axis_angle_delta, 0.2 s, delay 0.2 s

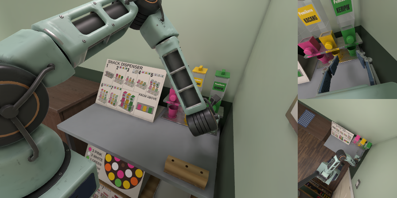R 571 -265 132, 87 0 -48, 0 -100 0, 68. Base. Camera -32 -270 506, 80 37 -48, 45 -89 5

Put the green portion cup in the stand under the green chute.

position: -1.1 0.7 1.4; rotation: 0.44 -0.09 0.89 0.5
